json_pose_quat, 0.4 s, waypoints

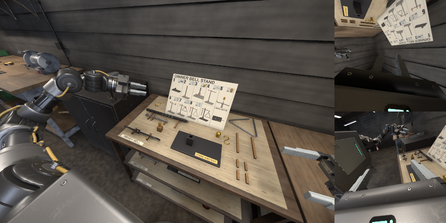R 393 -197 1051, -11 99 -7, 99 11 -4, 110. L 516 369 1083, 62 -72 -31, 78 53 33, 31. Base. Head 27 38. Camera 127 39 1340, 70 36 -62, 45 -89 0
{"right": {"position": [0.393, -0.197, 1.051], "rotation": [0.517, -0.496, -0.537, -0.445], "gripper": 0.110}, "left": {"position": [0.516, 0.369, 1.083], "rotation": [0.571, 0.464, 0.662, -0.147], "gripper": 0.031}, "base": [0.000, 0.000, 0.000], "head": [0.472, 0.665]}

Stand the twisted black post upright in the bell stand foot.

{"left": {"position": [0.566, 0.352, 1.031], "rotation": [0.419, 0.562, 0.713, -0.015], "gripper": 0.032}}
